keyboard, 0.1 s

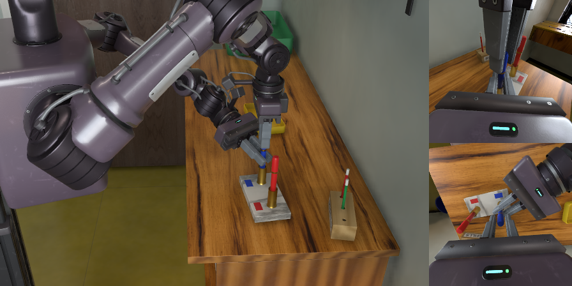R 120 599 979, 0 100 0, -5 0 100, 21. L 122 650 977, 62 37 -70, -75 0 -66, 11. Base. Camera 740, 0 53 85, 100 -1 0

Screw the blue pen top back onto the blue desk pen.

R> q12 L> x11
